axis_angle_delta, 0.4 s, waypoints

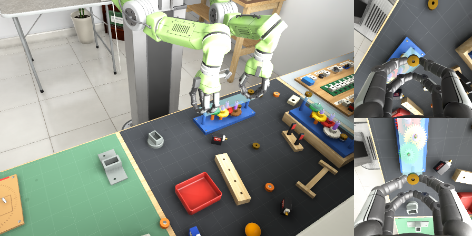R 425 -86 99, 0 -5 -100, 100 0 0, 18, tips 19 -17 146, 18 18 146, -18 5 142, -18 -6 142. L 438 128 98, 3 -4 -100, 76 65 0, 19, tips 18 17 146, 18 -17 145, -18 -6 142, -18 5 141. Base. Camera 952 -525 688, -61 39 -69, 50 87 6

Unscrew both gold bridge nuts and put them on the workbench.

right position: 1.3 0.7 0.1; rotation: 0.00 0.01 1.00 53.8; gripper: 0.4; thumb: 0.0 1.2 -0.5; index: 0.0 -1.7 -0.6; middle: 0.0 -0.4 -0.2; ring: 0.0 0.4 -0.2
left position: 0.4 1.6 0.0; rotation: 0.00 0.01 1.00 54.4; gripper: 0.4; thumb: 0.1 -2.1 -1.0; index: 0.0 2.6 -1.2; middle: 0.0 1.5 -0.8; ring: 0.0 -1.5 -0.8
base: 0.0 0.1 0.0
